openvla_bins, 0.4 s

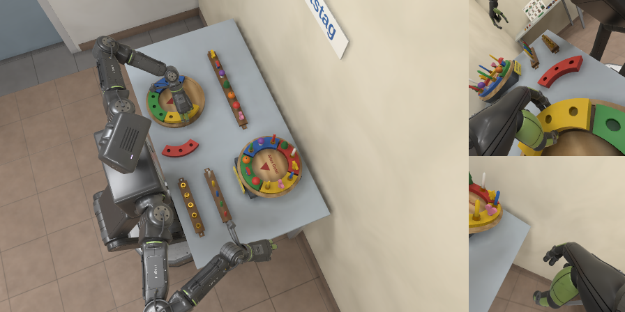R 98 355 1446, 4 35 94, 97 -23 4, 60, tips 15 9 125, 24 84 126, 6 84 125, -10 40 66, -21 39 60. L -253 -202 1850, 0 37 93, -42 -84 34, 43, tips 15 -18 124, 24 -76 125, 6 -76 125, -10 -42 56, -22 -41 51. Base. Camera 1712, 1 -36 -93

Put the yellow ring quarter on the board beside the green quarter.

128 128 128 128 128 128 161 128 128 128 128 128 128 128 128 128 128 128 128 128 128 128 129 129 129 128 128 128 76 128 128 128 128 128 128 128 128 128 128 128 128 128 128 128 128 128 128
